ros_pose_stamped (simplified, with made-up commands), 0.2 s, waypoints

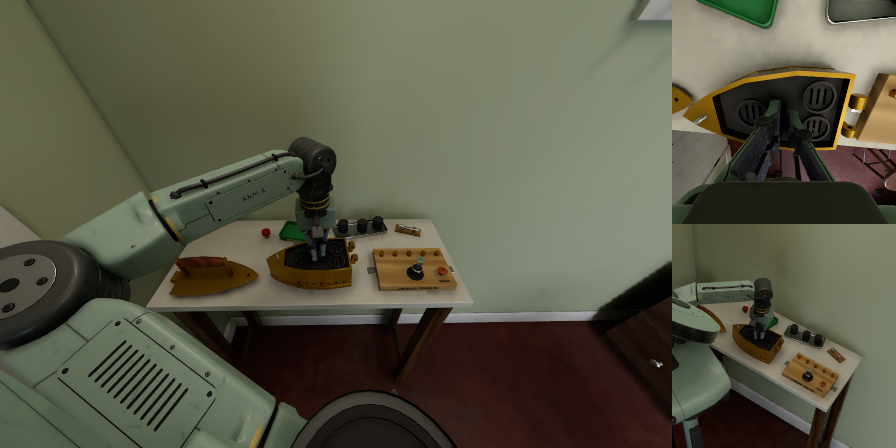R 579 216 91, 0 0 -100, 48 -88 0, 8. Base. Camera 235 31 519, 70 28 -66, 37 -93 0
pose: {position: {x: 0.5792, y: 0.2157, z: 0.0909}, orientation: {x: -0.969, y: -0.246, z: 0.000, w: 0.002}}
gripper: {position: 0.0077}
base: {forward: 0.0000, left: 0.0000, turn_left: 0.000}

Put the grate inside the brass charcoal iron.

pose: {position: {x: 0.5792, y: 0.2157, z: 0.0669}, orientation: {x: -0.969, y: -0.246, z: -0.001, w: 0.002}}
gripper: {position: 0.0000}
base: {forward: -0.0003, left: 0.0001, turn_left: 0.000}
